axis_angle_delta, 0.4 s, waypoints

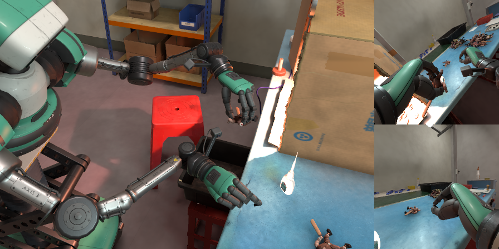R 748 -119 848, 86 -20 -47, 16 -77 62, 0, tips 15 37 124, 16 57 125, 6 45 62, -10 43 56, -22 42 51. L 688 95 938, 21 -37 -90, -71 57 -40, 34, tips 16 -23 124, 23 -72 125, 6 -72 125, -10 -43 56, -22 -42 51. Camera 650 -642 1493, -12 77 -63, 99 16 1

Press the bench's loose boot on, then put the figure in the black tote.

right position: -1.3 -0.3 2.5; rotation: -0.82 -0.56 0.05 21.8; gripper: 0.0; thumb: 0.1 1.0 -0.3; index: 0.1 -1.0 -0.3; ring: 0.0 0.0 0.0; little: 0.0 0.0 0.0
left position: 0.1 -0.6 -0.1; gripper: 1.9; thumb: 0.2 -2.7 -0.8; index: -0.1 1.3 -0.3; middle: -0.1 1.4 -0.6; ring: 0.0 0.1 0.0; little: 0.0 0.0 0.0
